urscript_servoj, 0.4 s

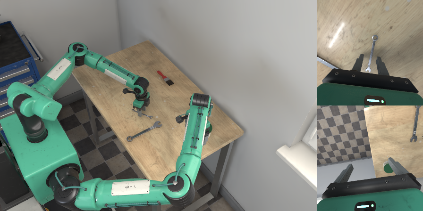R joints 109 40 -96 83 104 -98 44, 656 -251 257, 0 0 -100, 0 100 0, 110. L joints 96 34 -110 93 95 -73 -2, 620 168 24, -1 0 -100, 86 50 -1, 40. Torso joints 549. Camera 28 -885 1424, 37 55 -74, 83 -55 1
servoj([1.9018, 0.6938, -1.6681, 1.4551, 1.8078, -1.7130, 0.7660]) # right
rq_move(0) # right
servoj([1.6807, 0.5925, -1.9182, 1.6284, 1.6520, -1.2824, -0.0343]) # left
rq_move(163) # left
set_torso([0.549])

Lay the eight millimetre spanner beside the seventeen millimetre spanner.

servoj([1.6643, 0.5892, -1.9208, 1.6181, 1.6415, -1.2724, -0.0448]) # left
